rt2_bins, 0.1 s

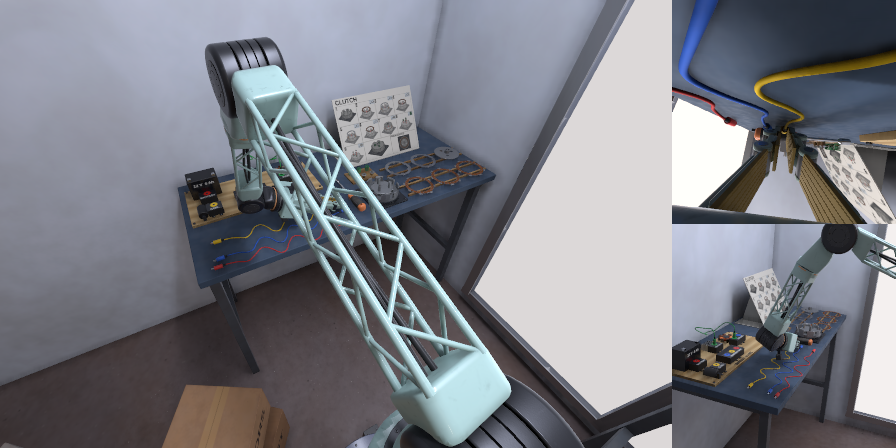R 847 -235 24, -3 -92 -39, 100 -3 0, 10. Base. Camera 53 172 744, 65 -33 -68, -45 -89 0

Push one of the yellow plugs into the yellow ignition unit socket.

0 128 129 132 130 126 126 255 128 128 128
